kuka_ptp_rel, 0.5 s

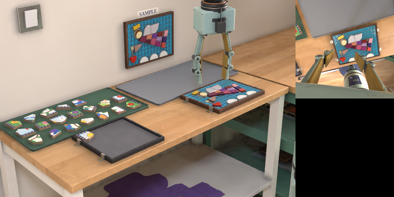R joints -3 13 135 -2 32 25, 513 22 108, 1 -1 -100, -35 -94 1, 90. Torso joints 28. Camera -598 1236 723, 71 -58 -39, -64 -76 -2

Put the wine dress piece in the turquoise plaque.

PTP_REL {A1 -8.99, A2 -2.30, A3 -3.63, A4 0.46, A5 6.32, A6 8.22}
